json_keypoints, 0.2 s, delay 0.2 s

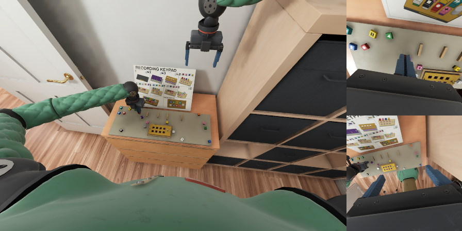R 637 -61 460, 0 0 -100, 0 -100 0, 110. L 620 299 73, 0 0 -100, -13 -99 0, 4. Camera 134 10 804, 54 5 -84, 10 -100 0
{"right": {"points": [637.5, -60.3, 580.5, 637.2, 4.5, 460.4, 637.2, -125.5, 460.6]}, "left": {"points": [620.5, 299.1, 193.3, 618.9, 287.1, 73.3, 622.0, 310.6, 73.2]}}

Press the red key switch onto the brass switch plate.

{"right": {"points": [637.1, -61.2, 580.5, 636.9, 3.8, 460.5, 636.9, -126.2, 460.6]}, "left": {"points": [555.0, 217.3, 202.6, 554.6, 207.3, 82.6, 555.7, 227.2, 82.6]}}
